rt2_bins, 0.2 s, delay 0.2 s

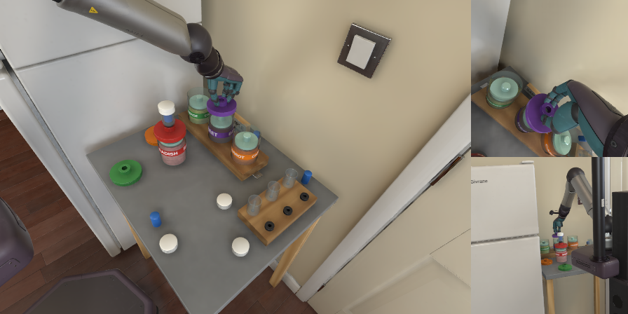R 686 -101 173, 0 0 -100, 100 -7 0, 22, tips 15 29 124, 23 67 125, 5 65 125, -10 43 56, -22 41 51. Camera 171 -468 630, 58 34 -74, 57 -82 7

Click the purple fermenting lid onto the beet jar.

0 128 127 128 128 128 128 237 128 128 128 128 128 128 128 128 128 128 128 128 128 128 128
